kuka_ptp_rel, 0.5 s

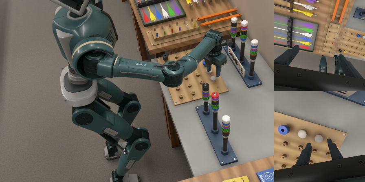R joints 79 27 -87 68 -98 85 12, 566 -164 847, -1 1 -100, 50 -87 -1, 44. L joints 136 38 -123 70 -57 101 -156, 507 303 1176, 0 0 -100, 0 -100 0, 110. Torso joints 365. Base. Camera 139 -1327 2049, 3 70 -72, 97 -20 -16

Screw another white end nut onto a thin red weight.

R: PTP_REL {A1 -3.39, A2 -1.22, A3 -1.18, A4 -2.58, A5 -1.71, A6 -3.86, A7 -0.93}
